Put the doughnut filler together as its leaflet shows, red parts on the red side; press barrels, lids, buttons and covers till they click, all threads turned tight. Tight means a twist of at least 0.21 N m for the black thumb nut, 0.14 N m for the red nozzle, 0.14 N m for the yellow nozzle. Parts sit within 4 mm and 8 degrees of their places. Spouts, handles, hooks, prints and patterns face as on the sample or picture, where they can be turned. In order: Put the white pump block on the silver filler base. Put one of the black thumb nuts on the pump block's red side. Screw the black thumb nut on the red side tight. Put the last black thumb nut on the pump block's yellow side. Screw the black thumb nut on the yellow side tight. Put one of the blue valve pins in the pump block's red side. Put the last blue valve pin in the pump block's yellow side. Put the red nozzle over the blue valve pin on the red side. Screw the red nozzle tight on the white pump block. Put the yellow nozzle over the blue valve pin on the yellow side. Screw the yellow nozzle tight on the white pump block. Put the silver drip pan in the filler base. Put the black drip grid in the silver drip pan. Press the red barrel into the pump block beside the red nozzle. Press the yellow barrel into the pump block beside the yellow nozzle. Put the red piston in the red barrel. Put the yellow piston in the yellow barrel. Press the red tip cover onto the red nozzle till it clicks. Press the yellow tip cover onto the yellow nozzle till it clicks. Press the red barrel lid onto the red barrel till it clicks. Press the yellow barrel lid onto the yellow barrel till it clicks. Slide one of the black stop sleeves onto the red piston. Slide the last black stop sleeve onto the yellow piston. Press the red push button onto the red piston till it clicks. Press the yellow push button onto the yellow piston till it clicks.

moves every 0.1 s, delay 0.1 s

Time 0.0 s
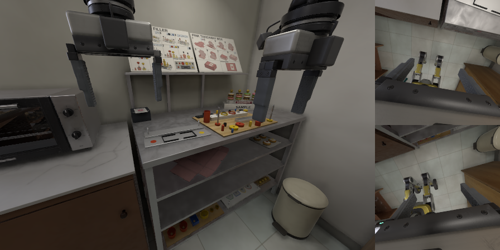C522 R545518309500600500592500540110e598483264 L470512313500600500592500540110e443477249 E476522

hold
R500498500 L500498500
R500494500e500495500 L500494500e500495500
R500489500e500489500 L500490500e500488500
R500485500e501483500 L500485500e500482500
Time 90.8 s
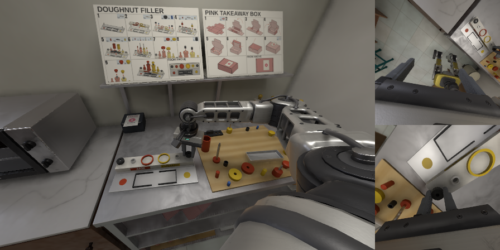C536 R501607342500600500412500548027e572547331 L416506256500600500580500561110e405476189 E462536

R500500501501552500500
R500500501500542500500
R500500501500529500510
R500500501501515500507
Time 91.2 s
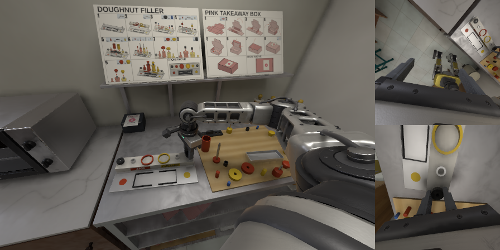C536 R501607342500600499462500593029e572549331 L416506256500600500580500561110e405476189 E462536

hold
hold
hold
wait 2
R500500499500481500500
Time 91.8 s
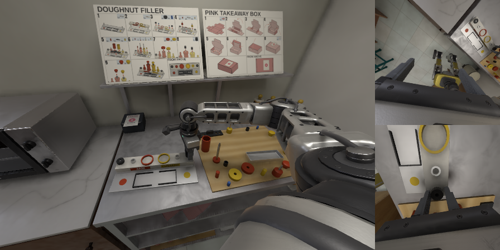C536 R501607342500600500470500595034e572549330 L416506256500600500580500561110e405476189 E462536

R500500499500461500500
R500500500500450500500e500495501
R500500500500447500500
R500500501500446500500
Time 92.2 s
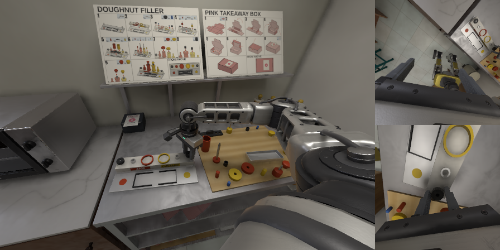C536 R501607342500600500422500563034e572547331 L416506256500600500580500561110e405476189 E462536

R500500500500445500500
R500500500500445500500
R500500500500445500500
R500500500500445500500
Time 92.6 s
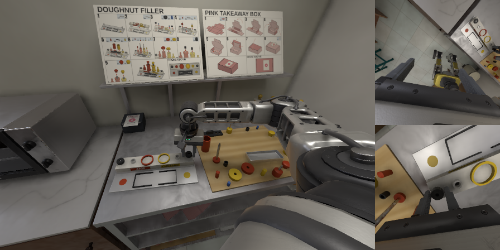C536 R501607342500600500401500485034e572547331 L416506256500600500580500561110e405476189 E462536

R500500500500445500500
R500500500500446500500e500495501
R500500500500446500500
R500500500500445500500
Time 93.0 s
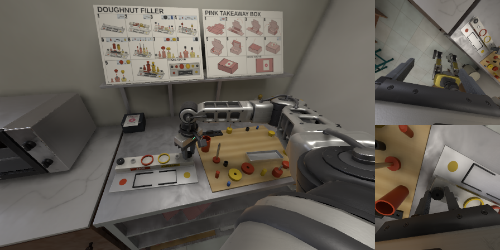C536 R501607342500600500444500417034e572546331 L416506256500600500580500561110e405476189 E462536

R500500500500445500500
R500500500500445500500
R500500500500445500500
R500500500500445500500
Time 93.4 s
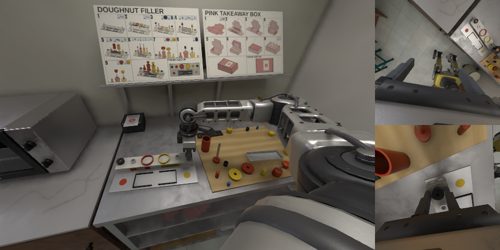C536 R501607342500600500523500403034e572545331 L416506256500600500580500561110e405476189 E462536

R500500500500445500500
R500500500500446500500e500495501
R500500500500446500500
R500500500500445500500
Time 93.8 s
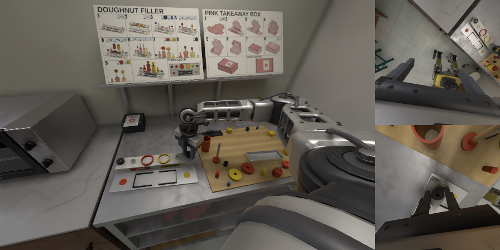C536 R501607342500600500587500451034e572544332 L416506256500600500580500561110e405476189 E462536

R501500500500445500500
R500500500500445500500
R500500500500445500500
R500500500500445500500
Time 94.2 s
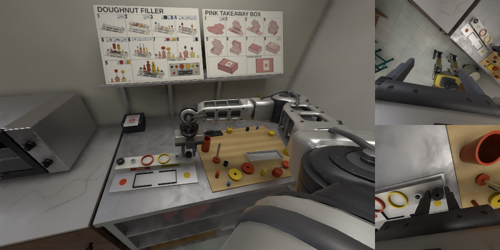C536 R501607342500600500595500531034e572544332 L416506256500600500580500561110e405476189 E462536

R500500500500448500500
R500500500500458500500
R500500500500471500500e499496501
R500500500500485500500
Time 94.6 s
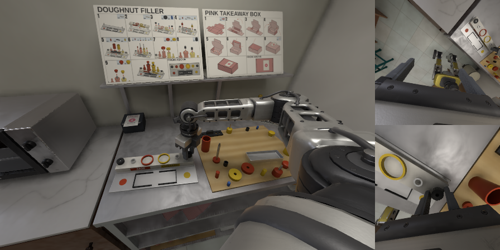C536 R501607342500600500553500585034e572543332 L416506256500600500580500561110e405476189 E462536

R500500500500495500500
R500500500
R500500500500500500466
hold
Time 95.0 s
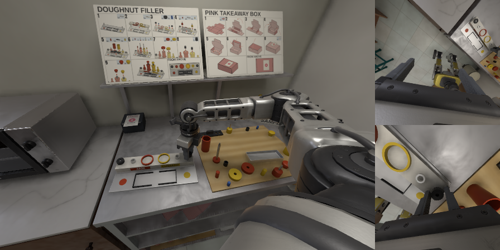C536 R501607342500600500545500589034e572542332 L416506256500600500580500561110e405476189 E462536

hold
hold
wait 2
R500500500500520500500
R500500500500540500500
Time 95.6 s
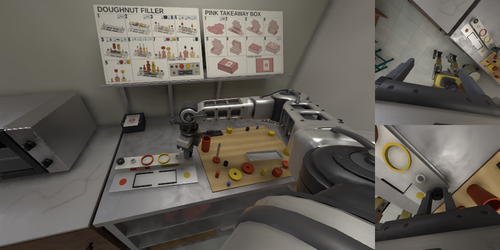C536 R501607342500600500549500587026e572542332 L416506256500600500580500561110e405476189 E462536

R500500500500550500500
R500500500500553500500
R500500500500554500500
R500500500500555500500
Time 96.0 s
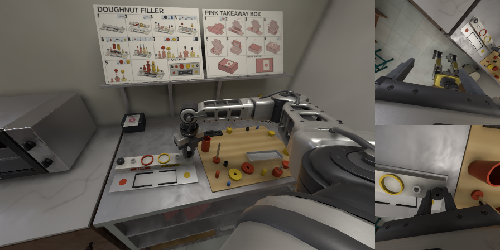C536 R501607342500600500595500530026e572544331 L416506256500600500580500561110e405476189 E462536

R500500500500555500500e500500500
R500500500500555500500
R500500500500555500500
R500500500500555500500
